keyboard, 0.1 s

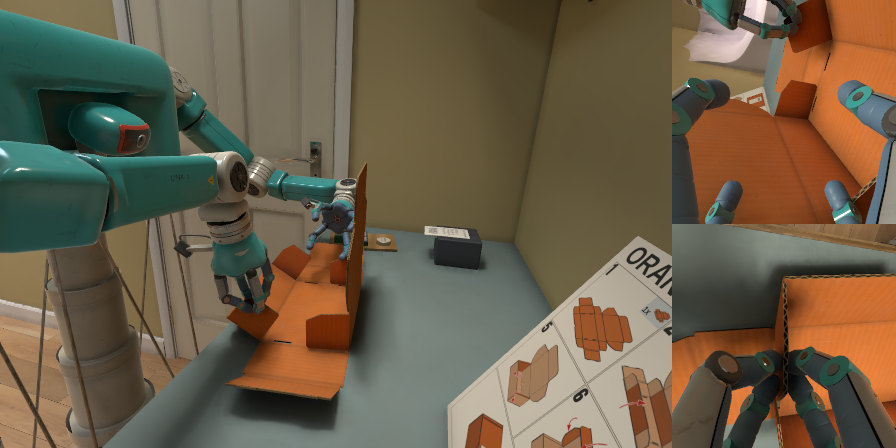R -127 294 491, 15 98 15, 78 -21 58, 7, tips 0 -11 123, 9 0 124, 0 10 123, -12 0 123. L -7 251 690, -22 23 -95, -81 50 30, 92, tips 0 53 123, 53 0 124, 0 -53 123, -53 0 123. Base. Camera 373, 1 30 95, 100 -2 0

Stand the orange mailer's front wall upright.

R> x5 thumb 0 -2 0 index 3 0 0 middle 0 -2 0 ring -2 0 0 L> x1
